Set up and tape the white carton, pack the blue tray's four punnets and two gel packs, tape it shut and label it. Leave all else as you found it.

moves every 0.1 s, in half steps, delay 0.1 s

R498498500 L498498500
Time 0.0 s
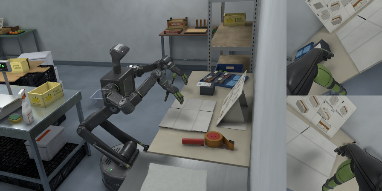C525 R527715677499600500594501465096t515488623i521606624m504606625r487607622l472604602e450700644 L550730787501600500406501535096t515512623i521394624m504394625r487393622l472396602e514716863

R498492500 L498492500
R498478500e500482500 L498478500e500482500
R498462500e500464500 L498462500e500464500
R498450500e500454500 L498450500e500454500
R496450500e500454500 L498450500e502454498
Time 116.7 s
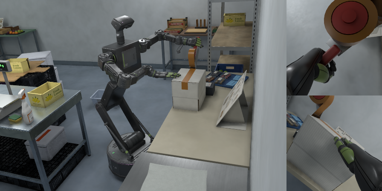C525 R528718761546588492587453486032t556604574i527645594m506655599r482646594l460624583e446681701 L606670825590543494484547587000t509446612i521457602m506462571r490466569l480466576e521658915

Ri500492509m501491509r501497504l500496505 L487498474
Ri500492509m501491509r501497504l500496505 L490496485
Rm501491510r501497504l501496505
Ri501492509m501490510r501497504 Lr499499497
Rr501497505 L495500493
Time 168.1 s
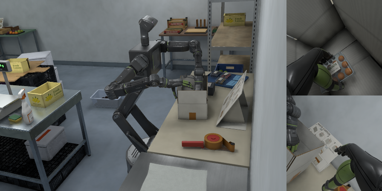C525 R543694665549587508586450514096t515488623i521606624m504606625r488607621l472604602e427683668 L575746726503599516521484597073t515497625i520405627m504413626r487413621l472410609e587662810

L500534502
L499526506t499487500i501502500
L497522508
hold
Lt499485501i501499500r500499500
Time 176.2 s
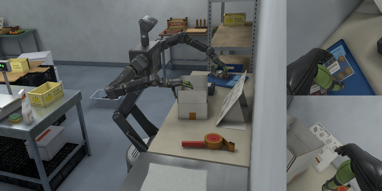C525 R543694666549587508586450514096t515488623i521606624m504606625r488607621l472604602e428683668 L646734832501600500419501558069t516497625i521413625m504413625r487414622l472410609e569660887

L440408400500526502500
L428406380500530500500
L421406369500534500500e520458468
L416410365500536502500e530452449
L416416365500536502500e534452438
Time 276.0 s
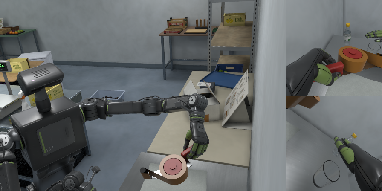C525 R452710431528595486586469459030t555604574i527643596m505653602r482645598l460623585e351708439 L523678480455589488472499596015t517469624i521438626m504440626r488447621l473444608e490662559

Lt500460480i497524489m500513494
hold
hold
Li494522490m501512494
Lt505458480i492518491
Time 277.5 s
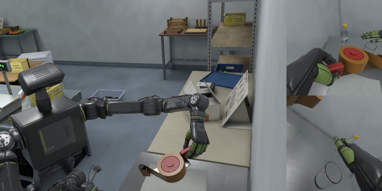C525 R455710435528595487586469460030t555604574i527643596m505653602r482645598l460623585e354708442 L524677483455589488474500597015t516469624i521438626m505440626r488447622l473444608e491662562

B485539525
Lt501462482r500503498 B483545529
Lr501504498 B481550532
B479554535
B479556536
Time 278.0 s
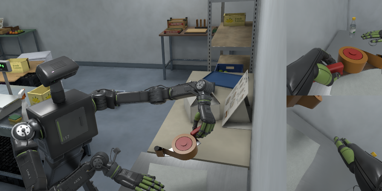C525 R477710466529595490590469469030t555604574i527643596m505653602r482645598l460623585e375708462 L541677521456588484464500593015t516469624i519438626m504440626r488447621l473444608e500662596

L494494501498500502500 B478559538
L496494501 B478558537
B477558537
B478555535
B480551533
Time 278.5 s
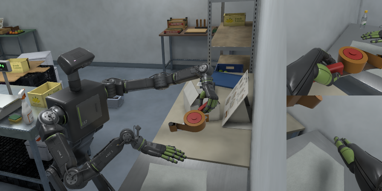C525 R502710513530595494593469482030t555604574i527643596m505653602r482645598l460623585e402708495 L558678577459588477452500588015t516469624i519438626m504440626r488447621l473444608e506662644

B482546530
B485541527
B488535522
B490528518
B493519513
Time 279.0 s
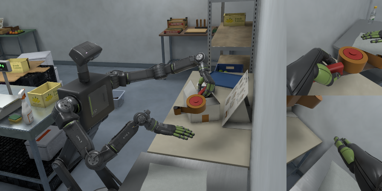C525 R517710551531595497595469492030t555604574i527643596m505653602r482645598l460623585e419708522 L565677621461588473442500582015t516469624i519438626m504440626r488447621l473444608e507662682

B496511507
B499505503
B500506503
B502512507
B503521512
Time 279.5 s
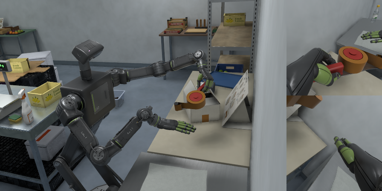C525 R520710560531595498595469495030t555604574i527643596m505653602r482645598l460623585e423708529 L566677631462588472440500580015t516469624i519438626m504440626r488447621l473444608e506662692

Lt500462482r500504498 B503529518
B504537522
B505543526
B505547528
L496496500 B505551530
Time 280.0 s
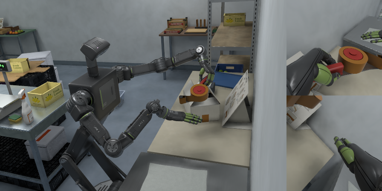C525 R534710584531595500595469501030t555604574i527643596m505653602r482645598l460623585e440708546 L575677658464588469435500576016t515470624i519438626m504440626r488447621l473444608e511662714

B505555533
B505558535
Lr501505497 B506559536
B506559535
B505558534
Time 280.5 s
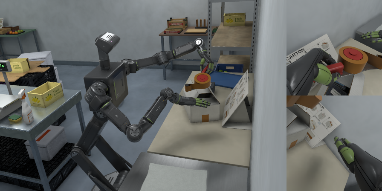C525 R554710628531595504594469513030t555604574i527643596m505653602r482645598l460623585e466708578 L586677706469588465426500567016t515470624i519438626m504440626r488447621l473444608e515662754

B505556534
B505553532
B505549529
B505543526
B504538523
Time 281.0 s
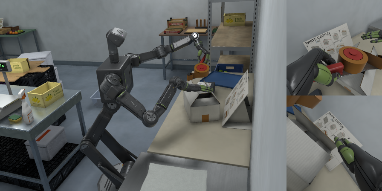C525 R569710673530595508592469525030t555604574i527643596m505653602r482645598l460623585e487708612 L591678755473588461418500557016t515470624i519438626m504440626r488447621l473444608e515662793

B503531519
B503524514
B502516509
B501508505
hold
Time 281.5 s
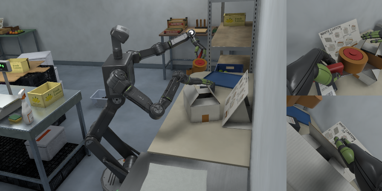C525 R574710697529595510590469531030t555604574i527643596m505653602r482645598l460623585e496708631 L591678781476588459414500552016t515470624i519438626m504440626r488447621l473444608e512662813

hold
hold
hold
hold
hold
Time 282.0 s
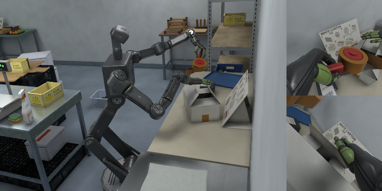C525 R575710697529595510590469531030t555604574i527643596m505653602r482645598l460623585e497708632 L591677780476588460414500552016t515470624i519438626m504440626r488447621l473444608e512662814

hold
hold
hold
R495498495 L497496494
R489496478 L493498477498500502500
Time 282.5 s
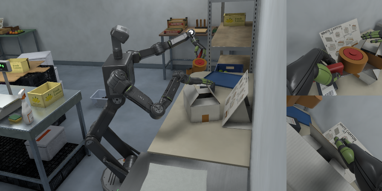C525 R575710698529595510590469531030t555604574i527643596m505653602r482645598l460623585e497708632 L591677781476588459414500552016t515470624i519438626m504440626r488447621l473444608e512662814

R480498463 L491500457498500504500t499462482m500512494
R484518482500506504500 L490504448498500504500
R490542513499510506500 L490508450498500504500
R489550525500510504500 L493514457496500503500
R484544518500506502500 L495518461
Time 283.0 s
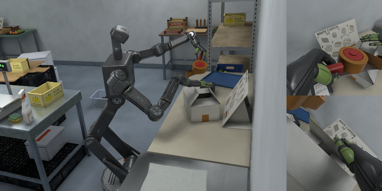C525 R572715695528596509592471527030t555604574i527643596m505653602r482645598l460623585e494710630 L589679771473587459414498552016t515470624i519438626m503440625r488447621l473444608e513665813

R481536508i500499501 L493518461494498501500
R482536502i500499502 L493522461
R492542503500502498500i501499502l501497503 L496524465494500499500
R503554504498502498500t499500501i501498503 L497528471494500499500
R507568507499502494500l501498502 L499532476492500499500
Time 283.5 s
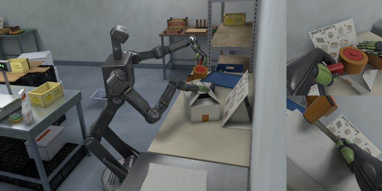C525 R569723698530595509592469524029t553605573i527645595m505653602r482645597l459624584e489716632 L589686761473586456414499551016t514470624i519438625m503440625r488447621l473444608e513670812

R505570507501502490500t500499502l501500499 L498536480490502499500
R499574506501502488500t503498503 L498548482482506496500e499534496
R500568504501500488500t504497503l500500499 L500558482477510493500e493542493
R498556502501500494500t506496503i500498502 L502566486475510491500
R498546500500500498500t507496503m500499501r500499500l500497503 L501566488475510491500t501462482m501511495
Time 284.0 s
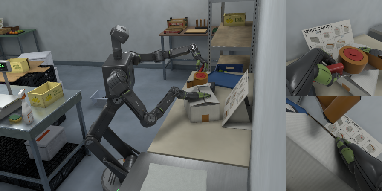C525 R572739700541591510589458520029t551606573i527645595m505654601r482646597l460624583e481724634 L589699755473581448416508554016t514470624i519439625m503440625r488447621l473444608e511679812

R500532500i500497504r500499501 L501558494483508494500
Rt506497502i500497504r500498502l500498503 L500546496
Rt505497502i500497504m500498503 L500538496496502500500
Rr501498503 L500534498
Rt504497502i500497503m500497503r501498503l501499502 L498528500
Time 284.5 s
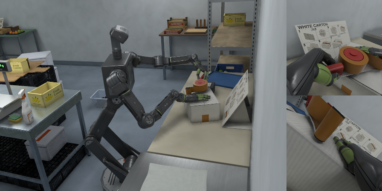C525 R572742701544589512587455519031t557603575i526644596m504655601r482646596l460623585e479726635 L590715753474576440421519558016t514470624i519439625m504440625r488447621l473444608e511689808

Ri500496503m500499501 L498524498
Rt503498501r501498502 L498514498
Ri501497502m500497503l501500501
Rt502499501i501496504 L498500500
Rr501497503
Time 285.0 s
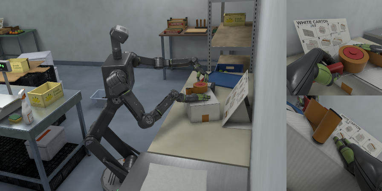C525 R572742700544589512587454519031t557603575i527643596m504654601r482646596l460623585e479726635 L590720753473575439420519558015t515470624i519438625m504440626r487446621l473444608e511691806

Rt501499501i500497503m500497503 L498500498504500499500t499471489i501521492m500508497r501505497
Ri500497504m501497503l501496504 Lt499490497i501507498m500503499r500502499
Rm501497504l500499501 Lt500501500i499499500m500499500r500499500l500499500
Rm501496504r501497504l500497502 Lt499503500i498497500m500497500r500497500l500496500
Rl500500499 L500500500500500498500t499504500i499495500m500495500r500495500l500494500
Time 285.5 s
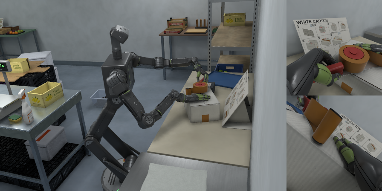C525 R572742700544589512587454520031t558603575i527643597m504654601r482645597l461623585e479726635 L590720753473575440420518558018t516471624i520437626m504439626r487446621l473444608e511691807

Rt500499501i500497503l500499500 L500500500t499515499i500484499m500483499r500478500l498482501
Rt500500501m501496505l500499501 Lt500524499i501473499m501478499r500466500l499473502
Rt500500501m501497504 Lt500521500i501478500m501482500r500472500l498474500
R496524498i500497504 Lt500512500i501488500m500486500l501486499
Rm501496505l500499502 Li501498500r500495500l502493498
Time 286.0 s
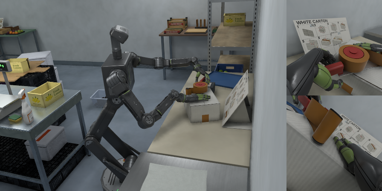C525 R572742700544589512587454520030t557603575i526643597m504654601r482645597l460623585e479726635 L590720753474576440420518558064t515493624i520412625m504417625r487414622l471415610e510691807

Rt500500501i501497504r501496504 Ll502496499
hold
Rl500499501 L502498502504498500500
Ri501497503m501496504 L512496516526494501500
L522494531550490504500
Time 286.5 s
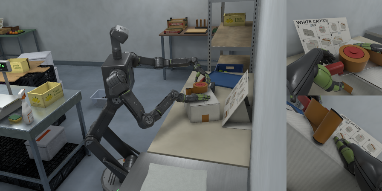C525 R572742700545589511587454520030t556604575i527643597m504654602r482645597l460623585e479726635 L590720754474576441420517557072t515497624i521410625m504410625r487409622l473409609e510691807

L522492533556490505500
L517494524552494504500
Rt499500500r502496504 L508500513544500505500
L500504504535504506500
Rr502496505 L488518499529512510500
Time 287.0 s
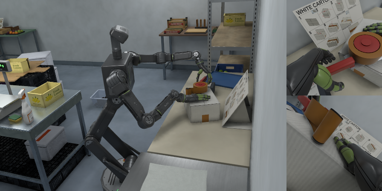C525 R572742700545589511587454520030t556604574i527643597m504654602r482645597l460623585e479726635 L595720762472594478417488554072t515497624i521410625m504410625r487409622l473409609e516679804

Rm500496505 L482530498525520511500e516486472
Rt500499501r501496505 L478534497523522511500
Rl499500500 L478530497523522511500
Rt502499501m500496504 L478530497523520511500
Ri500498503 L478526499523518511500
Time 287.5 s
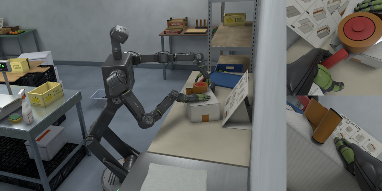C525 R572742700545589511587454520029t553604575i527643597m505654602r483645597l461623585e479726635 L590728763462592506428466561072t515497624i521410625m504410625r487409622l473409609e520676797

Rr500496505 L486516500515512506500
Rt502499500
Ri500498502r501496504l500499501
Ri500497503m500495505r501494506 L498500500
Rt501499500i500498503
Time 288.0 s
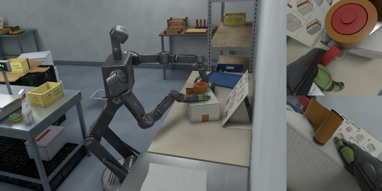C525 R572742700545589511587454520030t554604574i527644597m505654601r482645597l460623585e479726635 L587732763459589520436456563072t515497624i521410625m504410625r487409622l473409609e522676794

Rt502499500r500496505 Li500507500m500507500r500508500l497497499
Rt503499500i499498502 Li501515500m500512501r500515500l494505502
Rt504499500r500496504 Li503511502m499511502r497513501l498516504
Rt504499500 Li502517498m500517496r499517497l498516504
Rt501500501i499497503m499495506 Li500517497m501516495r500516496l500516502
